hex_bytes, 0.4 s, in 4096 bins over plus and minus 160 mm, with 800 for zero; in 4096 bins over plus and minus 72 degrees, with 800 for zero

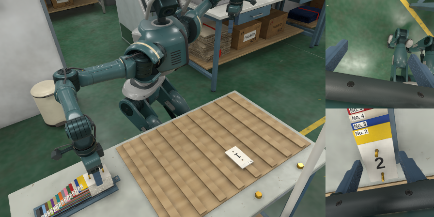R -267 689 511, -1 100 -1, -53 0 85, 66. L 356 556 1356, 1 100 0, -47 1 -88, 110. Base. Camera 1570, -4 63 77, 100 6 0

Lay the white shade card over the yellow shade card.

7A57D66DA8028017D666F800800800800800800000800800800
